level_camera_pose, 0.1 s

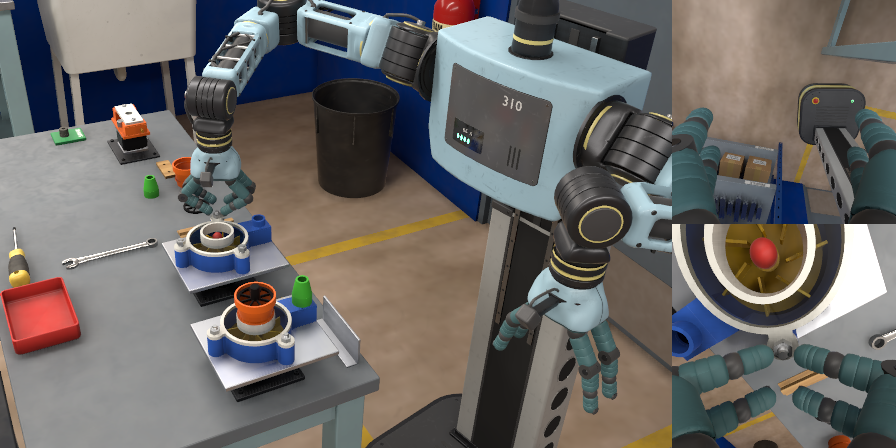R -186 740 1175, 0 100 0, -100 0 4, 13, tips 19 -15 109, 19 15 109, -19 14 108, -19 -14 109. L 280 636 691, 0 100 0, -64 0 77, 112, tips 19 66 131, 19 -66 131, -19 -66 131, -19 66 131. Base. Camera 1682, 2 54 84, 100 -3 0
R453685544500600500400500504013t500500500i500500500m500500500r500500500 L570659423500600500436500577112t500500500i500500500m500500500r500500500 B500500500

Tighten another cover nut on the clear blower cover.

R453682541500600500400500500013
